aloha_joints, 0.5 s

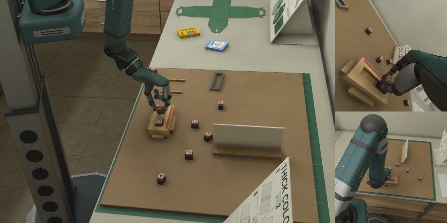R joints 41 56 139 -64 -22, 366 -260 91, 4 -33 -94, 91 -39 17, 10, tips 15 29 124, 16 63 125, 7 44 64. Torso joints 841. Base. Camera 282 -1461 960, 7 80 -59, 99 -13 -6
[0.709, 0.971, 2.424, -1.112, -0.382, 0.10, 0.015, 0.029, 0.124, 0.016, 0.063, 0.125, 0.007, 0.044, 0.064, 0.841, 0.000, 0.000, 0.000]

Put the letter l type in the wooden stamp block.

[0.707, 0.983, 2.414, -1.108, -0.368, 0.00, 0.015, 0.039, 0.121, 0.017, 0.053, 0.122, 0.007, 0.045, 0.063, 0.841, 0.000, 0.000, 0.000]
